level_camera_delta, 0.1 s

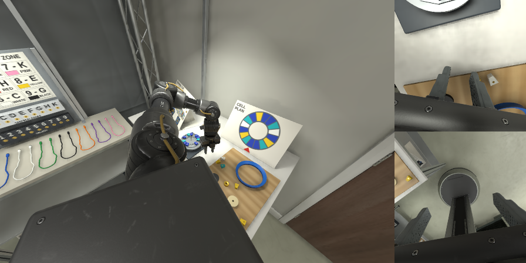R 268 388 -67, 0 100 0, 39 0 -92, 110. L 73 630 536, 1 100 0, 96 -1 29, 34. Base. Head 67 41. Camera 720, 0 66 75, 100 0 0

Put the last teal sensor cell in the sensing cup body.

R501500500500500500500 L555511461500503500500 B500500500
